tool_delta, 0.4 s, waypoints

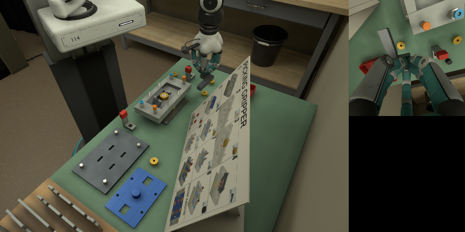R 101 523 720, -1 100 1, 27 -1 96, 6, tips 0 -11 145, 11 -4 147, 7 8 145, -8 10 146, -12 -4 147. Base. Camera 636, -1 73 68, 100 2 0

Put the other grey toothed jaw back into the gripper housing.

R576453455500505500515t500523483i465511470m480476475r522471470l535513470 B500500500
